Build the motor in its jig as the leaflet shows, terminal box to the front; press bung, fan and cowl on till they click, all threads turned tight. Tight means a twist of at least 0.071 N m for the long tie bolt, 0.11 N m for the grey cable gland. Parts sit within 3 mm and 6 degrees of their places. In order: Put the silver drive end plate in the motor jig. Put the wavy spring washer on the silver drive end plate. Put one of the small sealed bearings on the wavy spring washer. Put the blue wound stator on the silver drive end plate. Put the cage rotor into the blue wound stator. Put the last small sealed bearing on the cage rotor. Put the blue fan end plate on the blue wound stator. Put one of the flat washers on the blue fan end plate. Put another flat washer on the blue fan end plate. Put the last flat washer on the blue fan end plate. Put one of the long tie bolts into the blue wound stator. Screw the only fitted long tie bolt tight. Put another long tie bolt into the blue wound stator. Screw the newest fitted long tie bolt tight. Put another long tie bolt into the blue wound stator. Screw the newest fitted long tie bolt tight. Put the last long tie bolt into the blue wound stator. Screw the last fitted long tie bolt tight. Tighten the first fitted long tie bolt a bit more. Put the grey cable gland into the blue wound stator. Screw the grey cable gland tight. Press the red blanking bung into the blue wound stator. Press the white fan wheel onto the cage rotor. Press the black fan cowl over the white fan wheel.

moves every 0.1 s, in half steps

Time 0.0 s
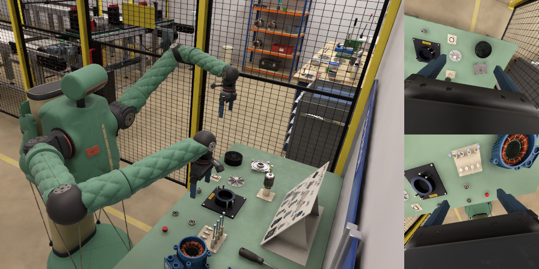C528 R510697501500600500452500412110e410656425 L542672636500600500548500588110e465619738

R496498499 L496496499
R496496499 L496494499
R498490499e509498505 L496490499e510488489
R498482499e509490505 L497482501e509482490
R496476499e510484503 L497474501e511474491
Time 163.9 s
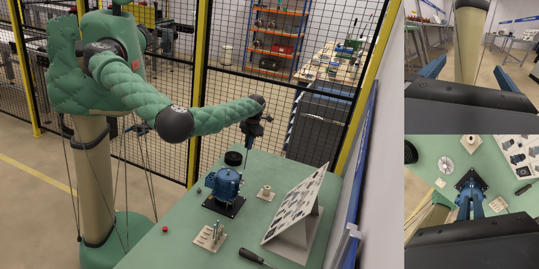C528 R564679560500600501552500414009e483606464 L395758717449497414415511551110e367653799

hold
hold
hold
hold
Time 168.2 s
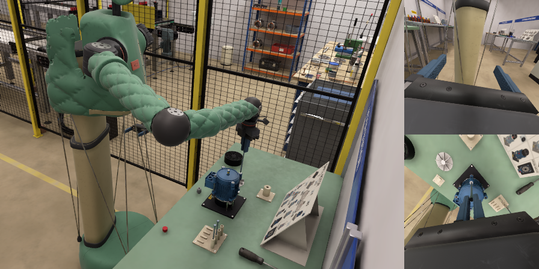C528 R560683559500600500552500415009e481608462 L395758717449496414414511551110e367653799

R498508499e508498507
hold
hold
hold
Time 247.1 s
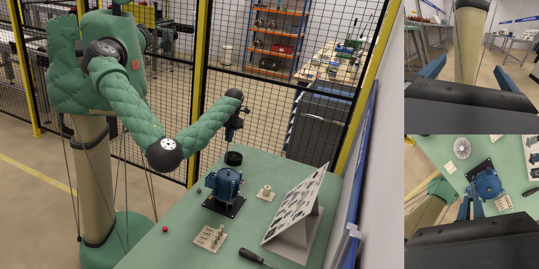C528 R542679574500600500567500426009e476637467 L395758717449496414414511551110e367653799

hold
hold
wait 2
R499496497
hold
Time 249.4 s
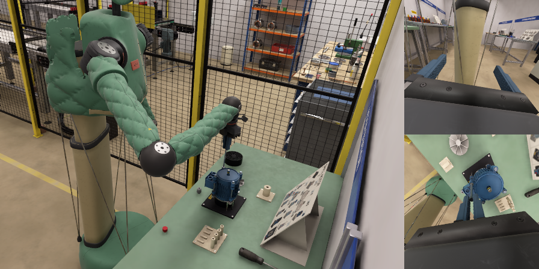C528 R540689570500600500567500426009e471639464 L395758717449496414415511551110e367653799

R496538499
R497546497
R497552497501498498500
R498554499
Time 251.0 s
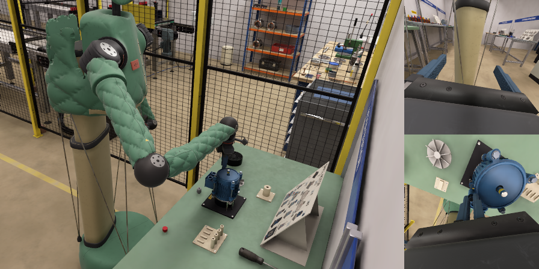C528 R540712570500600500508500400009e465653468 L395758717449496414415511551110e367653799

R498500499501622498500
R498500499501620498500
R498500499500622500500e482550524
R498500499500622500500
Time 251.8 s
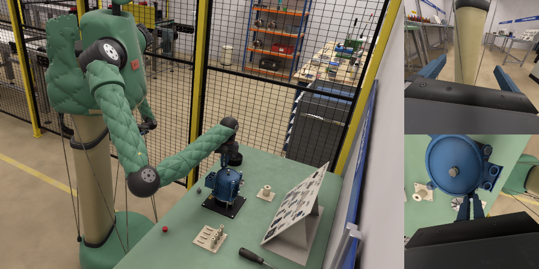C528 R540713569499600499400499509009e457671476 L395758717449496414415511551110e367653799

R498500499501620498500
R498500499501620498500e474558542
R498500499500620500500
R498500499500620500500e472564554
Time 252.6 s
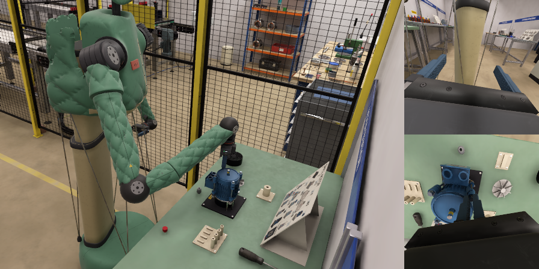C528 R540713569499600500525500597009e446696496 L395758717449496414414511551110e367653799

R498500499500620500500
R498500499503618499500e483538551
R498500499503614499500e495514522
R498500499500610500500e499504508
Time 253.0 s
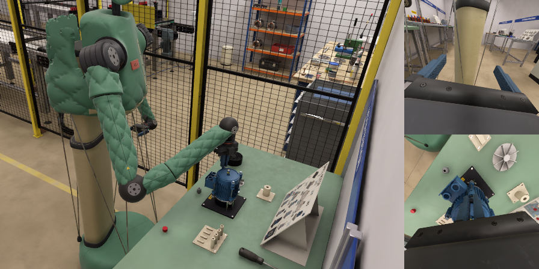C528 R540713569500600501589500545009e441704506 L395758717449496414415511551110e368653799

R499500497500574500500e502502507
R498500499500532500500
R498500499500508500500
hold
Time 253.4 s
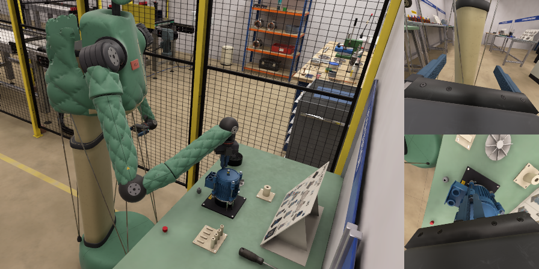C528 R540713569500600501597500523009e441705507 L395758717449496414415511551110e368653799

R498498499
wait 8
R498498499500500500510e507494492
R498500499500492500509e513480473
R498500499500464500500e521460448
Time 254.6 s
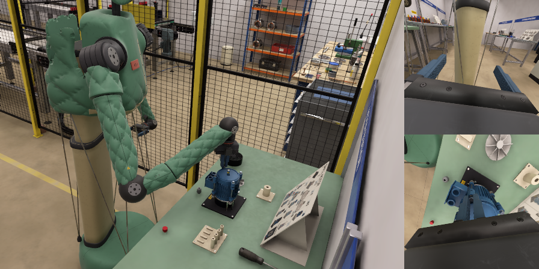C528 R540713570500600500597500525018e442703504 L395758717449496414415511551110e367653799

R499498497502434501500
R499496496502414501500
R497496497502398501500
R496494499500388500500
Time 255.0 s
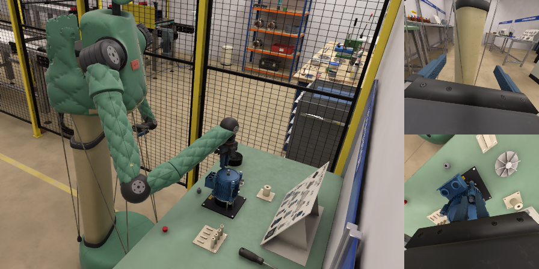C528 R540713570499600500567500575018e448692491 L395758717449496414414511551110e367653799

R499494496501382498500
R506492494501380498500e534440454
R511492491501380498500e532444460
R513494492501378496500
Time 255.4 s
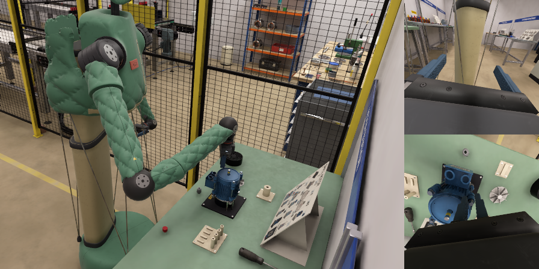C528 R538713570497600500488500599017e453680481 L395758717449496414415511551110e368653799

R513496494501376496500
R516496497502378494500
R516496501502380494500
R509500505503380497500
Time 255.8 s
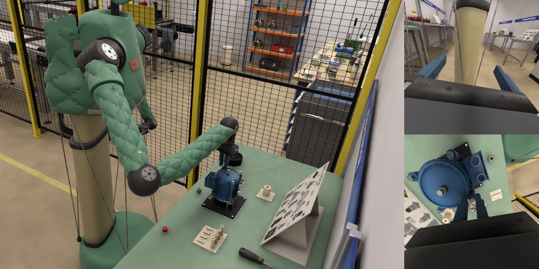C528 R540713569499600499415499553018e460668474 L395758717449496414414510551110e368653799

R498496499503380497500
R492496498503380499500e513460479
R495494496501380498500e516462484
R497496497501380498500
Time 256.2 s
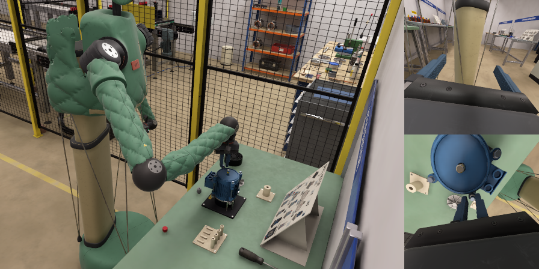C528 R540713570500600499404500470018e463659470 L395758717449496414414511551110e367653799

R497498497502378501500
R498498499501382503500
R500496500502386501500
R498496499500386500500
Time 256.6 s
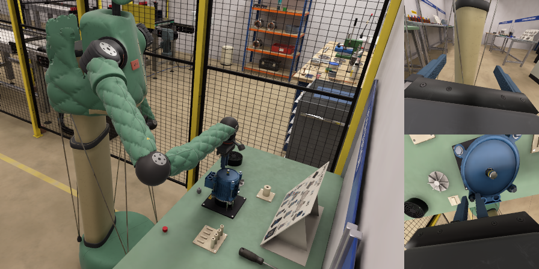C528 R540713570500600500461500408018e467650467 L395758717449496414414511551110e367653799

R496496499500384500500
R496498499500386500500
R497498497502386501500
R497498497500392500500
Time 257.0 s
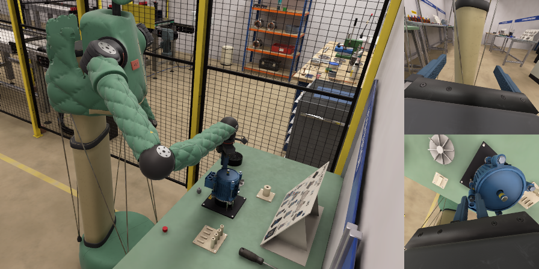C528 R540713570500600500542500409018e470643465 L395758717449496414415511551110e367653799

R499496497500426500500
R498498499500472500482
R498498499500496500500
R496498499500504500500
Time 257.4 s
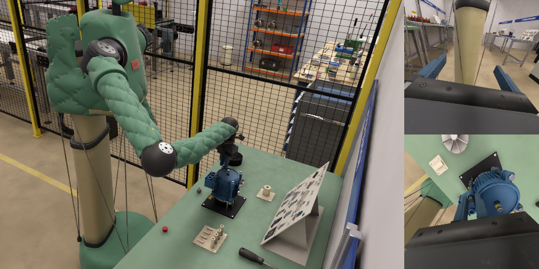C528 R540713570500600500569500427011e472640465 L395758717449496414415511551110e367653799

R499498497500542500500
R499498497500586500500
R499498497500608500500
R499498497500614500500
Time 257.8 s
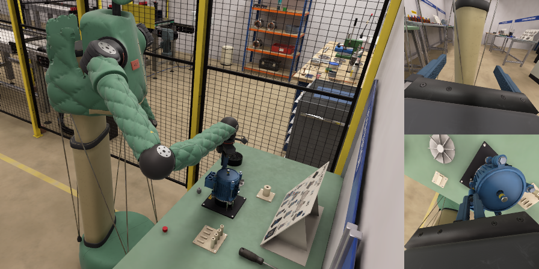C528 R540713570500600500524500403010e470644466 L395758717449496414415511551110e367653799

R499498497500614500500
R499498497500616500500e484542512
R498498499501616498500
R498498499501618498500
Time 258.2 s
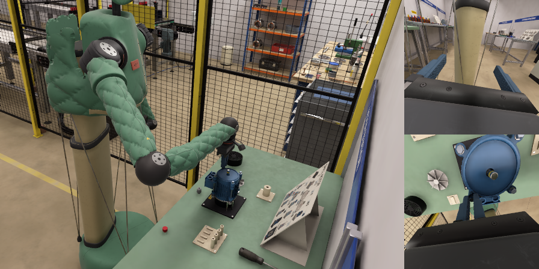C528 R540713569500600500445500416010e466652467 L395758717449496414415511551110e367653799

R498498499500620500500
R498498499500618500500
R498498499500620500500
R500498500501620498500
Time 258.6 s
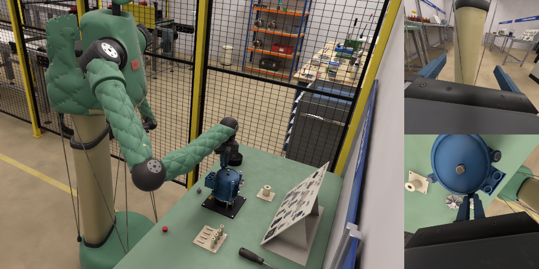C528 R540713569500600500401500489010e462660470 L395758717449496414415511551110e367653799

R500498500499620497500e481550525
R500498500501620498500
R500498500501618498500
R500498500501618498500
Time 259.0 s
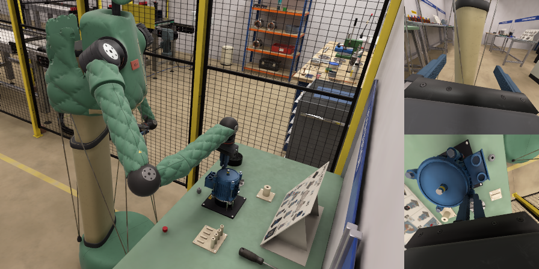C528 R540713569500600500427500569010e458670475 L395758717449496414415511551110e367653799

R500498500501620498500
R502498501501620498500e478558541
R503498499500620500500
R501498498500618500500
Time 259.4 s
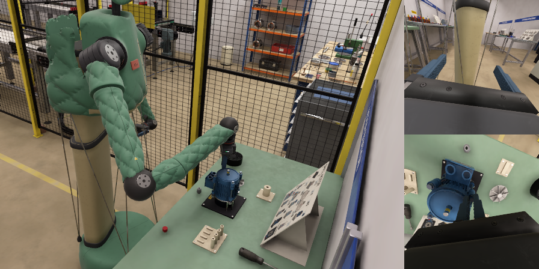C528 R540713570499600500506500600010e452681482 L395758717449496414414511551110e367653799

R501498498499620497500e474562553
R501498498499620497500
R501496498500620500500
R501496498500618500500e474566574
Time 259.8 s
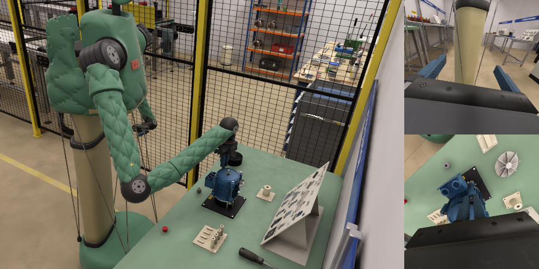C528 R540713570499600500580501559010e447694493 L395758717449496414414511551110e367653799

R499498497498590499500
R499498497499542497500
hold
R499498497500500500500
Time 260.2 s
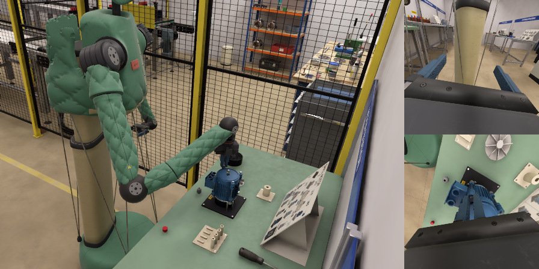C528 R540713570500600500597500522010e443701501 L395758717449496414415511551110e368653799

hold
R498498499500500500500
hold
hold
hold
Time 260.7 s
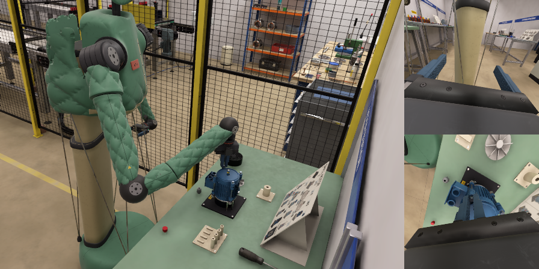C528 R540713570500600500598500522010e443701501 L395758717449496414415511551110e368653799

hold
R499498497500498500510e507492492
R499496497500492500508e515476473
R497496497500462500500e525454449
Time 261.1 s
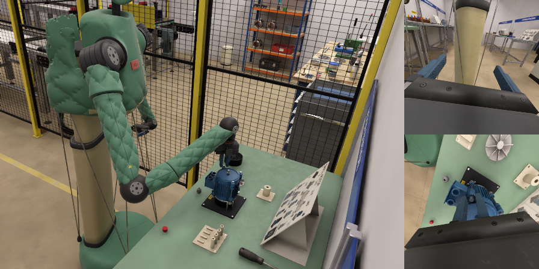C528 R540713570499600500596501527020e444699499 L395758717449496414414511551110e368653799

R497498497500430500500
R497498497500410500500
R499496497502394501500
R499494497502384501500
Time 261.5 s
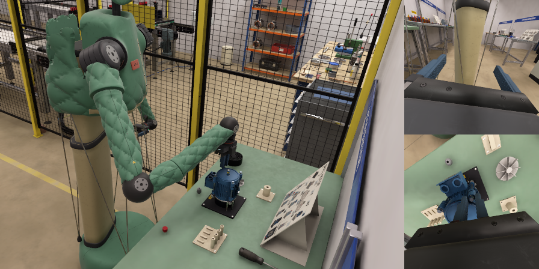C528 R540713569499600499556501583018e450687487 L395758717449496414414511551110e367653799

R499496497502384501500
R496496499503386499500
R496496499503384499500e523452468
R497496497500382500500
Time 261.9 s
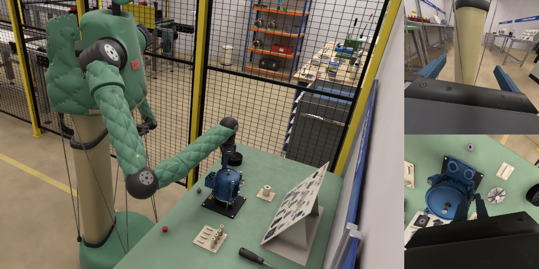C528 R540713570500600500475500597018e456675478 L395758717449496414415511551110e367653799

R498496499500384500500
R499496497502384501500
R498498499502384501500
R499498497502382501500
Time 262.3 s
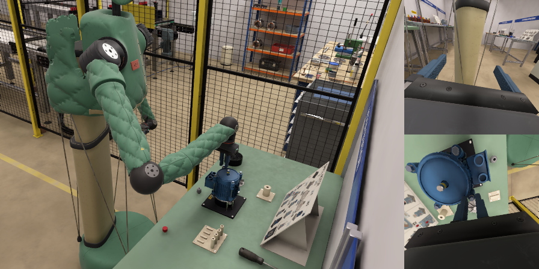C528 R540713570500600499411500545018e461664472 L395758717449496414415511551110e367653799

R498498499500382500500
R496496499500382500500
R497496497502382501500
R499496497502384501500
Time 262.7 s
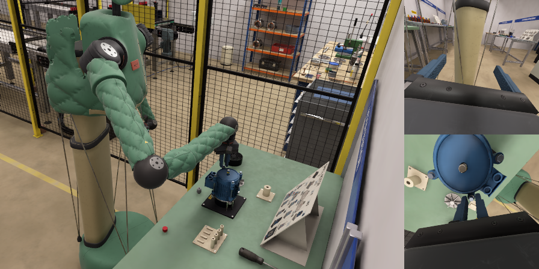C528 R540712569500600500408500462018e465655468 L395758717449496414415511551110e367653799

R499498497500382500500
R498498499500382500500
R496496499502384501500
R498496499502384501500
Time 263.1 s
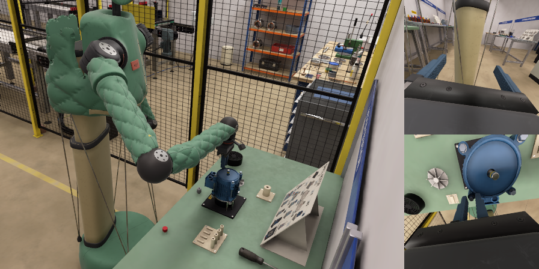C528 R540712570500600500468500405018e468647466 L395758717449496414415511551110e367653799

R499496497500382500500
R497498497500404500500
R496498499500450500500
R498498499500484500482
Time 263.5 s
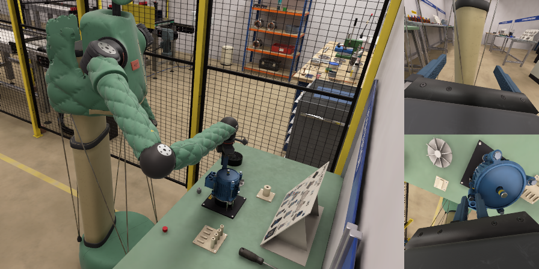C528 R540712570500600500523500403018e471642465 L395758717449496414415511551110e367653799

R498498499500498500500
R499498497500522500500
R497498497500566500500
R497498497500602500500
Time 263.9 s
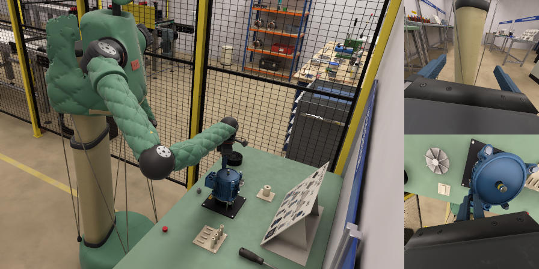C528 R540712570500600500493500400009e470643465 L395758717449496414414511551110e367653799

R499498497500616500500
R499498497500618500500e483544513
R499498497500616500500
R499498497500616500500
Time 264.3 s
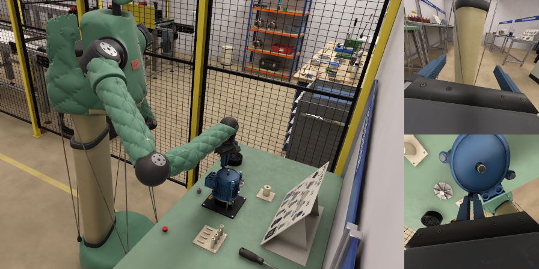C528 R540713570500600500420500440009e466652467 L395758717449496414414511551110e367653799

R499498497500616500500
R499498497498620499500
R497498497498618499500
R497498497499618497500
